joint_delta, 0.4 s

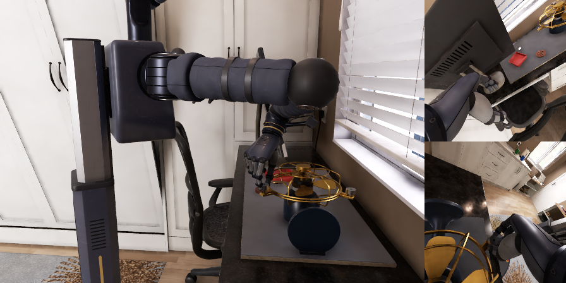R joints 88 59 -106 123 104 -102 -137, 333 -286 148, 0 1 -100, -93 -37 0, 8, tips 15 31 124, 15 64 125, 7 44 63, -10 42 56, -22 42 51. L joints 92 97 -73 134 97 -66 8, 410 321 326, 0 0 -100, -87 49 0, 56, tips 15 -11 125, 24 -82 125, 6 -82 125, -10 -40 66, -22 -39 59. Torso joints 710. Base. Camera -117 -932 454, 41 89 -23, 91 -42 -2

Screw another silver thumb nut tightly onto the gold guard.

R498498500502499502503492t501510498i502489497r500500500l500500500 L500500500500500500500501t500500500i500500500m500500500r500500500l500500500 B500500500
